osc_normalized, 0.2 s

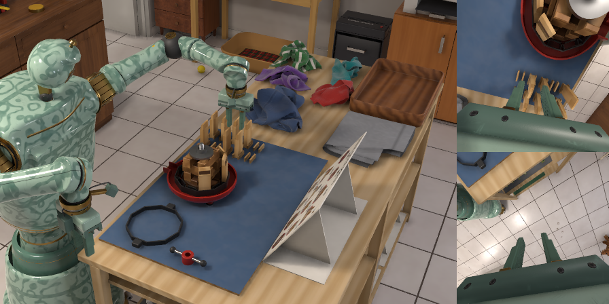R 536 -370 293, 0 1 -100, 95 -30 0, 34. L 525 441 175, 0 1 -100, -100 -7 0, 34. Base. Camera 1311 -1154 1297, -37 73 -57, 89 46 1

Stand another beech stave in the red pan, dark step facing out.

[0.000, 0.000, 0.000, 0.000, 0.000, 0.000, 0.38, -0.050, 0.196, -0.077, -0.001, 0.002, -0.079, 0.38, 0.000, 0.000, 0.000]
